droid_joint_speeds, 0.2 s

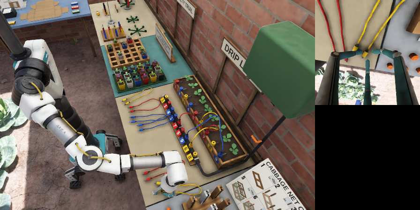R joints 56 51 -64 55 77 -89 105, 527 -562 31, -24 6 -97, -25 -97 0, 34, tips 0 -24 199, 21 12 200, -20 12 200. Torso joints 427. Base. Camera 469 -840 1156, 10 61 -79, 98 -18 -1

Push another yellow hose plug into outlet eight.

[0.03, -0.02, -0.18, -0.08, 0.10, 0.12, -0.03, 0.80, 0.000, 0.000, 0.000, 0.000, 0.000, 0.000, 0.000, 0.000, 0.000, -0.001, 0.000, 0.000, 0.00]
